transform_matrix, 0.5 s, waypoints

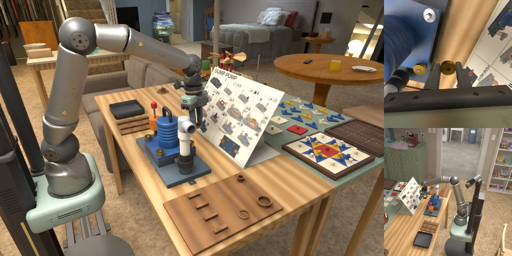R 518 -109 118, 3 -12 -99, 92 39 -2, 28. Base. Camera 105 -837 542, 42 78 -47, 88 -48 -1
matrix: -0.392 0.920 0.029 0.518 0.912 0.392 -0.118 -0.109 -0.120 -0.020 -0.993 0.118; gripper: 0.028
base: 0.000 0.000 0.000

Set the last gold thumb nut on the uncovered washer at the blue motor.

matrix: -0.012 1.000 0.002 0.462 0.988 0.013 -0.154 -0.039 -0.154 0.000 -0.988 0.113; gripper: 0.001
